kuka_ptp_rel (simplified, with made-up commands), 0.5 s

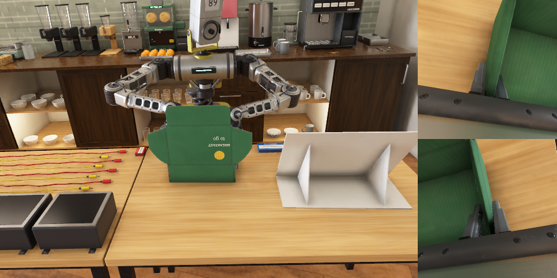R joints 81 37 -94 106 -122 77 -102, 494 -127 49, 40 -2 -92, -7 -100 0, 19. L joints 71 34 -84 100 53 -77 64, 511 118 23, 38 -2 -92, -6 -100 0, 9. Torso joints 363. Base. Camera 1588 48 702, -89 -2 -46, 0 100 -4

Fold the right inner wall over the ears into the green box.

R: PTP_REL {A1 -0.99, A2 0.39, A3 -0.69, A4 -0.86, A5 -1.51, A6 -1.48, A7 -0.27}
R: GRIP(4.3)
L: PTP_REL {A1 0.01, A2 -0.10, A3 0.01, A4 -0.27, A5 0.11, A6 0.07, A7 -0.17}
L: GRIP(0.0)
